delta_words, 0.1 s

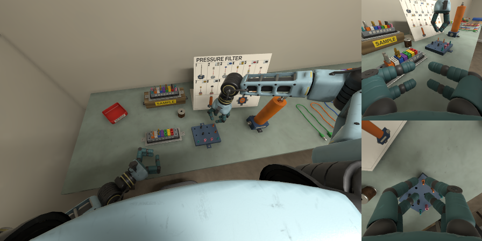R 190 535 350, -1 100 -1, 78 0 -63, 11, tips 19 -14 131, 19 14 131, -19 13 131, -19 -13 131. L -109 548 162, 63 22 74, 76 0 -65, 20, tips 19 18 109, 19 -18 109, -19 -18 109, -19 18 109. Base. Head -11 58. Camera 624, 0 85 53, 100 0 0

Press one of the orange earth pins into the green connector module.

R right 10 down 26 away 2 tipaway 0 open 1t500500500i500500500m500500500r500500500 L right 0 tipaway 0 close 1t500500500i500500500m500500500r500500500 B500500500
